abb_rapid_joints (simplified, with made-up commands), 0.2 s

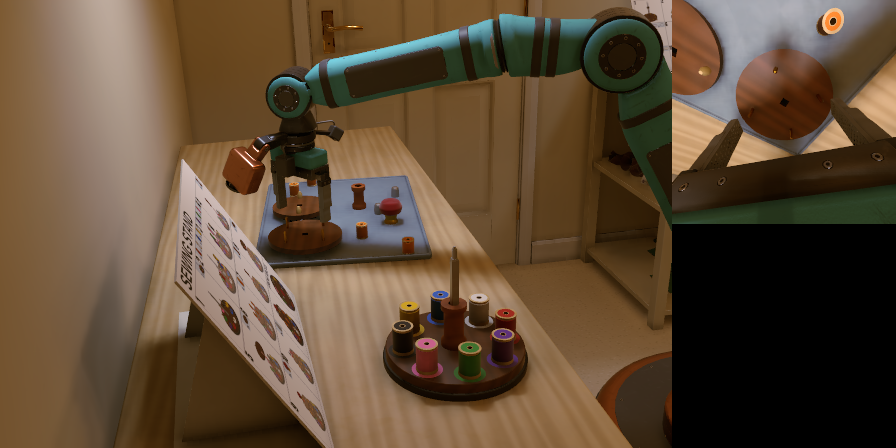R joints 43 22 79 0 78 -60, 657 -560 79, 0 0 -100, -28 96 0, 110. Camera 1229 633 601, -44 -81 -39, -87 50 -6
MoveAbsJ [43.3,22.2,79.3,0.4,78.1,-59.8], v10, fine, tool0;
g_MoveTo 110.0;

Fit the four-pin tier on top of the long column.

MoveAbsJ [43.3,22.4,79.2,0.3,77.9,-59.8], v20, fine, tool0;
